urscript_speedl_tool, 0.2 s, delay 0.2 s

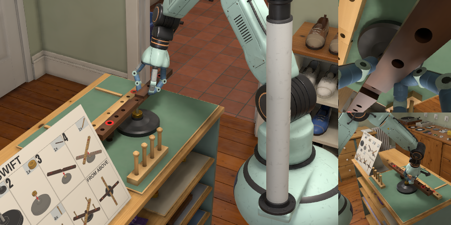R -55 902 1536, -23 93 -29, 89 8 -45, 24, tips 0 -31 147, 6 13 141, -6 13 141. Base. Camera 1863, 1 54 84, 100 -2 0

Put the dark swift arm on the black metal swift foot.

speedl(in_tool([0.016, 0.003, 0.041, 0.00, 0.00, 0.00]), a=5)
rq_move(239)
set_thumb([0.000, 0.000, 0.000])
set_index([0.005, -0.005, 0.001])
set_middle([-0.004, -0.007, 0.003])
set_base([0.000, 0.000, 0.00])
